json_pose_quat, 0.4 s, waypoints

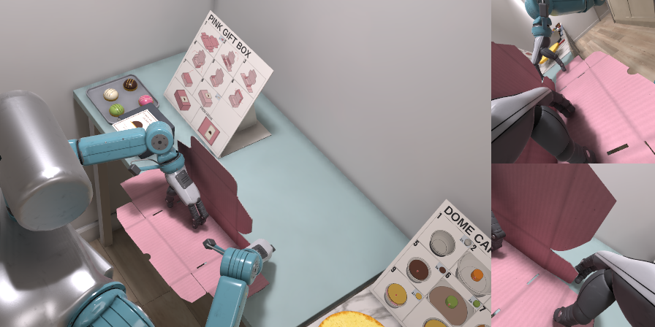R 517 -167 28, 7 25 -97, 99 -9 4, 60, tips 15 10 125, 21 84 125, 4 84 125. L 515 53 16, 0 1 -100, -6 100 1, 74, tips 15 -2 125, 21 -93 125, 5 -90 124. Base. Camera -206 -610 1319, 55 38 -74, 66 -74 11
{"right": {"position": [0.517, -0.167, 0.028], "rotation": [0.071, -0.730, -0.671, -0.111], "gripper": 0.060, "thumb": [0.015, 0.010, 0.125], "index": [0.021, 0.084, 0.125], "middle": [0.004, 0.084, 0.125]}, "left": {"position": [0.515, 0.053, 0.016], "rotation": [0.002, -0.031, 1.000, 0.007], "gripper": 0.074, "thumb": [0.015, -0.002, 0.125], "index": [0.021, -0.093, 0.125], "middle": [0.005, -0.090, 0.124]}, "base": [0.000, 0.000, 0.000]}

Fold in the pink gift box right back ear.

{"right": {"position": [0.465, -0.120, 0.026], "rotation": [0.073, -0.790, -0.601, -0.099], "thumb": [0.015, 0.009, 0.125]}, "left": {"position": [0.514, 0.057, 0.006], "rotation": [-0.005, -0.033, 0.999, 0.023], "gripper": 0.078, "index": [0.021, -0.093, 0.126], "middle": [0.003, -0.098, 0.127]}}
